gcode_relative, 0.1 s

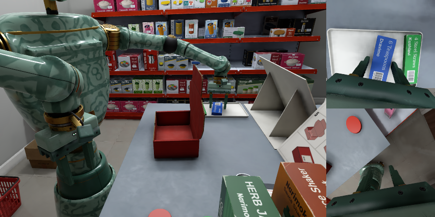R 468 -246 996, 0 0 -100, 4 -100 0, 46. L 512 514 873, 7 -22 -97, -95 -32 0, 61. Base. Camera 826 -420 1301, -53 74 -41, 82 57 -3

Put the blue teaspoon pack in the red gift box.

T2 G91 G1 X0.3 Y0.0 Z0.1 A0.0 B0.0 C0.2 S55.1
